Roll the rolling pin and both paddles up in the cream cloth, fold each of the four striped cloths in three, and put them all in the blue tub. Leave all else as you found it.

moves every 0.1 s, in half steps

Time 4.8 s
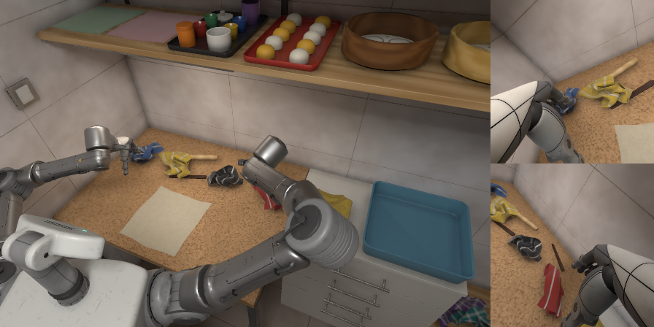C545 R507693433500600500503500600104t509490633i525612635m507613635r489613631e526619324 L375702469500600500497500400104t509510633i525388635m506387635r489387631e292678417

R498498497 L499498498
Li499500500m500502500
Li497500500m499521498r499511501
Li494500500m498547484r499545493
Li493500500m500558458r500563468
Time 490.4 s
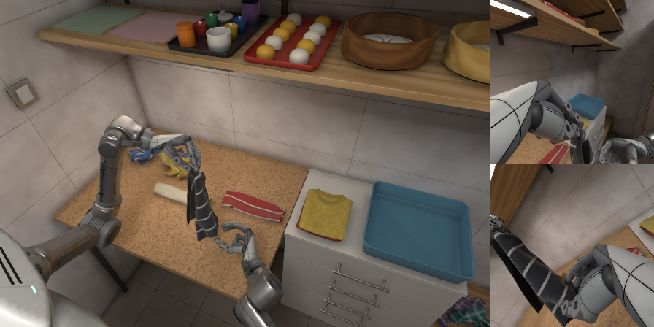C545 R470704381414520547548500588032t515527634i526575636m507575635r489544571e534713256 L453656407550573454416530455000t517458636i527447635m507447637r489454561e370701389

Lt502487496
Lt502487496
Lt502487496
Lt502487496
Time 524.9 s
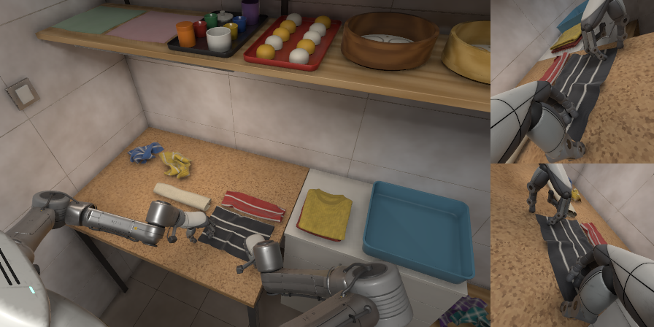C545 R493749383500600500472500596033t515526634i526575635m507574635r489543571e554650308 L445749408501600500410501455039t513480634i526424635m507426635r489457571e335684396

R497502506i500496500m500496500 L505504502t501494500i500505500m500505500
R497502506t501504500i500496500m500496500 L505504502t501494500i500505500m500505500
R497504506t501506500i500496501m500496501 L505504502t501494500i500505500m500505500
R497502506t501507500i500496501m500496501 L506506503t501493500i500505500m500505500
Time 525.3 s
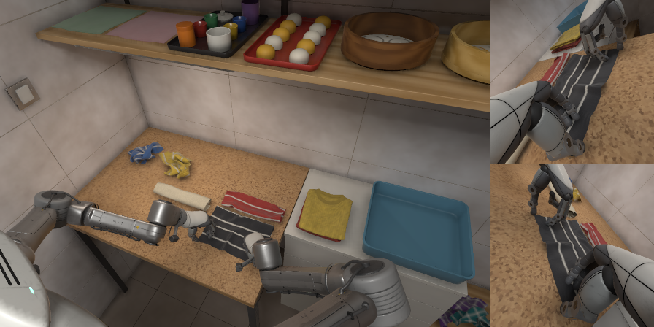C545 R492748385500600500472500596027t514526635i525569635m507569635r489543571e553649310 L447748408501600500410501456031t514478635i526430636m507432635r489457571e336684396

R497502506i500496500m500495500 L506506503t501492500i500506500m500505500
R497502506t501507500i500494500m500495500 L506506503t502491499i500506500m500505500
R498502505t501506500i500495500m500495500 L506506503t502488499i500506500m500505500
R498502508t501508499i500495500m500495500 L505506502t502488499i500506500m500505500
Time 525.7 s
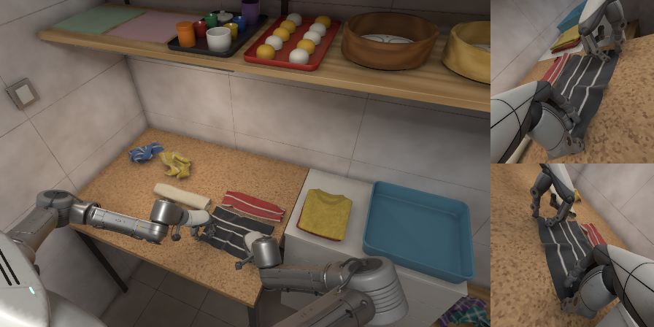C545 R492748386500600500472500596018t515529635i525563636m507563636r489543571e553649311 L448748409500600500410500456023t514476635i526436636m507438635r489457571e337683397

Rt502510499i500494500m500495500 L503506501i500506500m500505500
Rt502510499i500494500m500495500 L502506499t501492500i500507500m500505500
R500504500i500494500m500495500 Lt501492500i500507500m500505500
Rt501506500i500494499m500495500 L498506497t501493500i500507499m500505500
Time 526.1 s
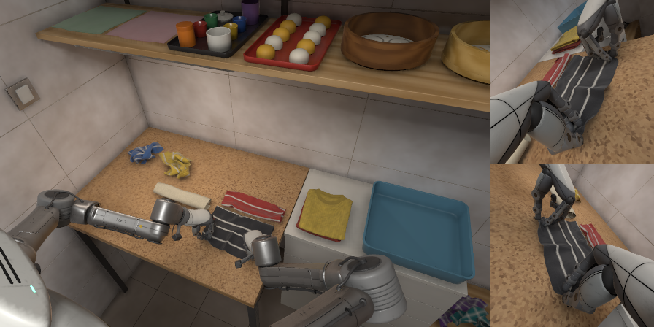C545 R492748387500600500472500596002t517539635i526557636m507557636r489543571e553649312 L449748410501600500410501456009t515468635i526442637m507444636r489457571e338684397

Rt501505500i500494499m500494500 Lt502491499i499502499m500505500
Rt501506500 Lt502491499
Rt501507499m500499499 Lt502490499i500498500
R500504496t501508499 Lt502490499
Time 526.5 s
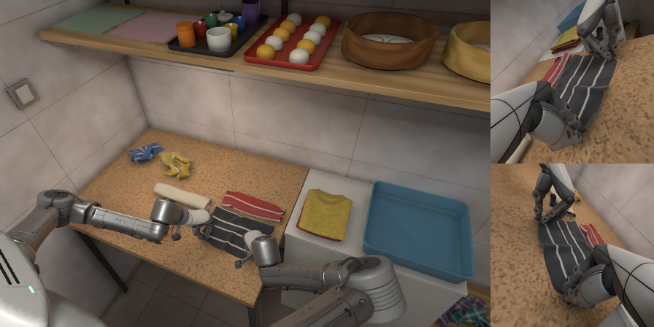C545 R492748387500600501472499596000t517543635i526553635m507555636r489543571e553649312 L448748409500600500410500456001t516465636i525448635m507448636r489457571e338683397

Rt501507498m500496498 Lt502488499
Rt501513495i498495498m499492497r500500498 Lt502487498
Rt502519492i497491496m499489495r500500497 Lt503486498
R499502498t502519492r500500497 Lt502486496i500501499m500503498
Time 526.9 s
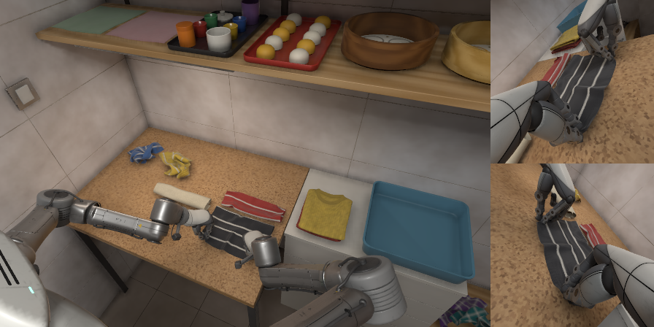C545 R492748387500600500472500596000t518546634i527553635m507549634r489544569e553650312 L448748409500600500410500456000t516464637i525448635m507448636r489457571e338683397

Rt502518493r500500497 L502506499t503479494i499505498m499506497r500500497
R499498498t502517494r500500497 L502504499t504473491i498507497m499509495
R499494498t502517494r500500497 L502500499t504471490i498507497r500500497
R499492498t502517494r500500497 L501496497t504471490r500500497
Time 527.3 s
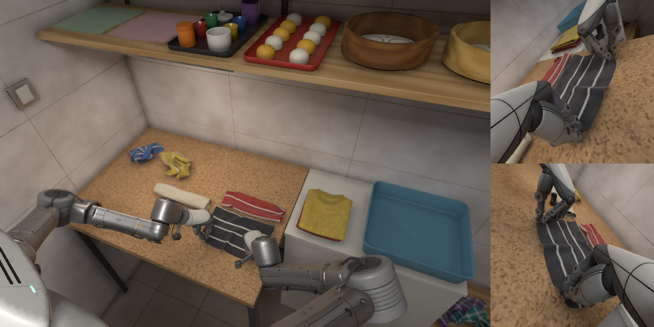C545 R492748387500600500472500596000t518547634i527554635m507548633r489544566e553649311 L448748410500600500410500456000t516464637i524451634m508449635r489456568e338683397

R502488499t502516493r500501497 L501492497t504471490r500500497
R502486499499502503500t502516493r500501497 L499486498498496497500t504472491r500500497
R503482498496508509500t502516493r500501497 L497482502493492495500t503473491r500499497
R507480501493514516500t502516493r500501498 L494480506484486493500t503473491r500499497
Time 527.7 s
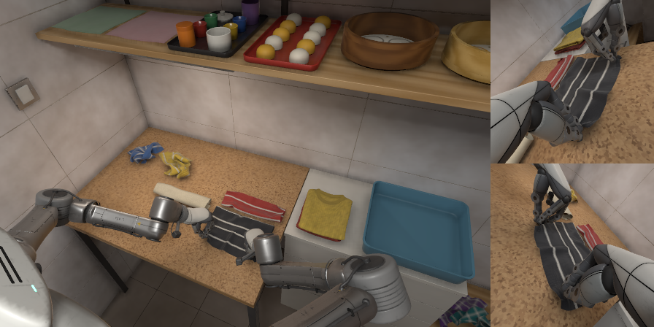C545 R492746387497600499474500597000t518547634i527554635m507548633r489545562e553647311 L449746410502600498412501453000t516462636i524454633m509448635r489456565e337683397

R511478503491520521500t502516494 L494478510480480493500t503473491r500499497
R513478502491522521500t502516494r500502499 L494478510477476492500t503473491r500499497
R512480500491520521500t502516494 L495480507477478492500t503473491
R510482501492516518500t500499500i498501500m500506502r500500501 L495484507482482492500t503473491r500499499
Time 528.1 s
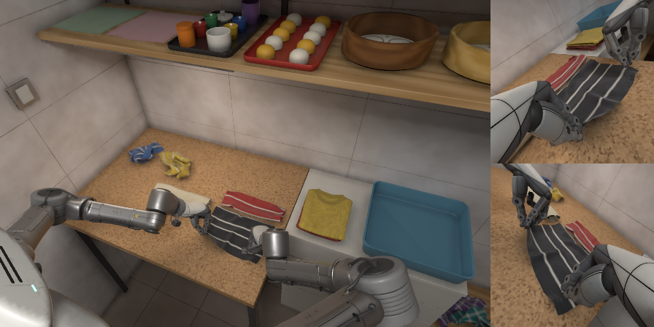C545 R494741388480598494489504599000t518547634i527554636m507548633r489547560e555644308 L448741411510598481421497439000t516462637i524454633m509448636r489455561e334681397

R507488501495512512500r500498505 L496488505488488495500t503473491r500499499
R502494499498506505500t500499500i499500500m499506502r500497507 Lt503473491
Rt500501499i499498499m499504501r500498506 Lt503473491
Rt500502499i499497499 Lt503473491
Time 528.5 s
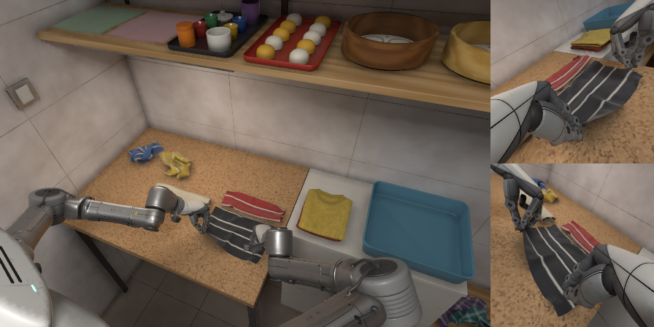C545 R495740388475597493493505600000t518547634i526556636m506552634r489544568e556643306 L448740412512597478423496437000t516462637i524454633m509448636r489454560e333681397

Rt501503499i499497499m500502501 Lt503473491
Ri499497499r500501499 Lt503473491
R497500495502496496500t500500499i500499499m500503501 Lt503473491
R495498491505490488500t498489501i501510501m501513502r500500501 Lt503473491
R491498489507486484500t496477500i501516500m501525502r500499504 Lt503473491
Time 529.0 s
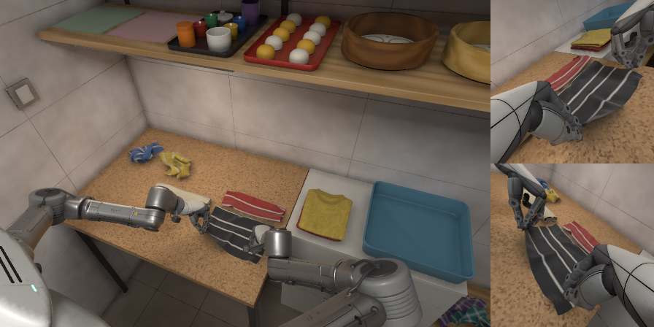C545 R495740387477597494491504600000t518546634i526557636m506555635r489544567e556643306 L448740412512597478423496437000t516462637i524454633m509448636r489454560e333681397

R489498488509484483500t496475500i500519500m500519500 Lt503473491
R490502487509484483500i499517499m500516499 Lt503473491
R493500488507486484500 Lt503473491
R494500490506488487500t500498500m501504500 Lt503473491
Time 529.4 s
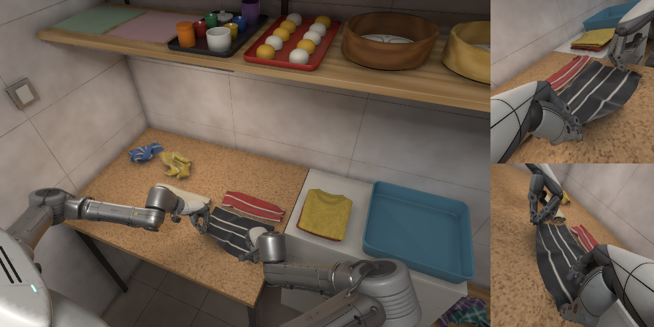C545 R493740385491600498479500598044t514520634i526580635m506581635r489543571e556644307 L448740412512597478423496437000t516462637i524454633m509448636r489454560e333681397

R493500492506490490500 Lt503473491
R493502492504490491500 Lt503473490
R494502494502492492500e496498509 Lt503473490
R495502496503494494500e496496509 Lt503473490
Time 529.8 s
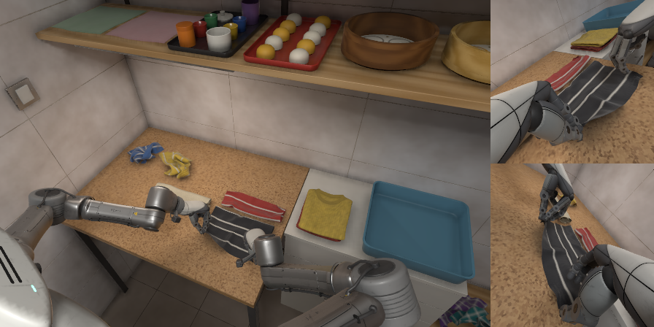C545 R493741384498600501473499596046t514520634i526581635m507581635r489543571e555644307 L448740412512597478423496437000t516462636i524454633m509448636r489454560e333681397

R498504497 Lt503473491
R498510497 Lt503473491
R498518497 Lt503473491
R499524498 Lt503473490
